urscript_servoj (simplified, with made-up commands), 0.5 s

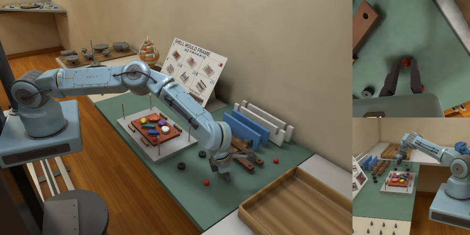R joints 22 78 -50 53 52 68 106, 641 -459 21, 30 -7 -95, -28 -96 -1, 25. Torso joints 510. Base. Camera 265 -961 657, 29 78 -55, 94 -35 0
servoj([0.3907, 1.3564, -0.8806, 0.9295, 0.9058, 1.1796, 1.8562])
rq_move(166)
set_torso([0.510])
set_base([0.000, 0.000, 0.0000])

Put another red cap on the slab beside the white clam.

servoj([0.3943, 1.3627, -0.8774, 0.9256, 0.9107, 1.1733, 1.8557])
rq_move(255)
set_base([0.000, 0.000, 0.0001])
